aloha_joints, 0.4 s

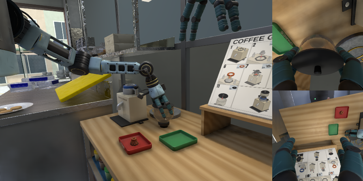R joints 98 12 -74 57 -93 109 136, 564 -78 389, 0 0 -100, 0 100 0, 112, tips 19 -66 131, 19 66 131, -19 66 131, -19 -66 131. L joints 54 35 -61 67 -124 65 104, 630 242 86, 33 -8 -94, 24 97 0, 94, tips 19 55 132, 19 -55 132, -19 -57 131, -19 59 131. Torso joints 738. Base. Camera 256 -387 324, 35 92 -18, 93 -36 -6
[0.942, 0.604, -1.060, 1.176, -2.170, 1.137, 1.816, 0.84, 0.019, 0.055, 0.132, 0.019, -0.055, 0.132, -0.019, -0.057, 0.131, -0.019, 0.059, 0.131, 1.717, 0.206, -1.296, 0.993, -1.618, 1.904, 2.370, 1.00, 0.019, -0.066, 0.131, 0.019, 0.066, 0.131, -0.019, 0.066, 0.131, -0.019, -0.066, 0.131, 0.738, 0.000, 0.000, 0.000]

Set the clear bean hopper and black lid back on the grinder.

[0.959, 0.623, -1.051, 1.216, -2.164, 1.176, 1.837, 0.67, 0.019, 0.040, 0.134, 0.019, -0.031, 0.134, -0.019, -0.029, 0.134, -0.019, 0.032, 0.135, 1.716, 0.207, -1.295, 0.996, -1.618, 1.904, 2.371, 1.00, 0.019, -0.066, 0.131, 0.019, 0.066, 0.131, -0.019, 0.066, 0.131, -0.019, -0.066, 0.131, 0.738, 0.000, 0.000, 0.000]
